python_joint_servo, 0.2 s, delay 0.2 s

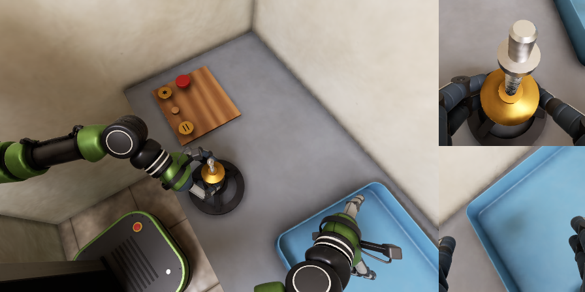R joints 24 8 90 44 -48 84, 655 -433 972, 57 -36 -74, -69 -69 -21, 126, tips 0 -75 146, 12 74 147, -12 74 147. L joints -31 1 95 44 -60 68, 517 -111 934, 60 -30 -74, -45 -90 -1, 48, tips 0 32 143, 12 -34 146, -12 -32 146. Torso joints 734. Base. Camera 428 -285 1522, 24 34 -91, 75 -66 -5
right.servo_j([0.425, 0.145, 1.570, 0.773, -0.840, 1.473])
right.gripper.move(0.126)
right.move_thumb(0.000, -0.075, 0.146)
right.move_index(0.012, 0.074, 0.147)
right.move_middle(-0.012, 0.074, 0.147)
left.servo_j([-0.543, 0.021, 1.654, 0.761, -1.044, 1.195])
left.gripper.move(0.048)
left.move_thumb(0.000, 0.032, 0.143)
left.move_index(0.012, -0.034, 0.146)
left.move_middle(-0.012, -0.032, 0.146)
torso.move(0.734)
base.move(0.000, 0.000, 0.000)

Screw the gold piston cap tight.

right.servo_j([0.424, 0.145, 1.571, 0.771, -0.841, 1.475])
left.servo_j([-0.365, 0.225, 1.392, 0.963, -1.653, 0.616])
left.gripper.move(0.033)
left.move_thumb(0.000, -0.009, 0.124)
left.move_index(0.012, 0.002, 0.134)
left.move_middle(-0.012, 0.001, 0.135)
